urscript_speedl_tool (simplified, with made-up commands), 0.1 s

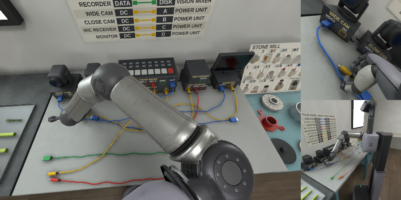R -341 621 329, -21 98 1, 5 0 100, 13, tips 14 21 91, 15 57 91, 5 37 62, -8 34 55. Base. Head -34 56. Camera 626, 0 83 56, 100 0 0

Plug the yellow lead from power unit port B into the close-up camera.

speedl(in_tool([0.007, -0.006, -0.004, 0.00, 0.00, 0.00]), a=5)
rq_move(235)
set_thumb([0.000, 0.000, 0.000])
set_index([0.000, 0.000, 0.000])
set_middle([0.000, 0.000, 0.000])
set_ring([0.000, 0.000, 0.000])
set_base([0.000, 0.000, 0.00])
set_head([0.00, 0.00])
